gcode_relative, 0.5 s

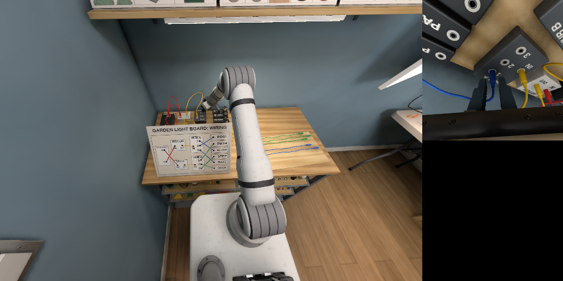R 782 134 89, 39 37 -84, -68 73 0, 19. Base. Camera -2 145 772, 59 -4 -80, -7 -100 0

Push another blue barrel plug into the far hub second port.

G91 G1 X-64.3 Y-63.3 Z66.7 A4.5 B20.7 C-18.6 S18.6
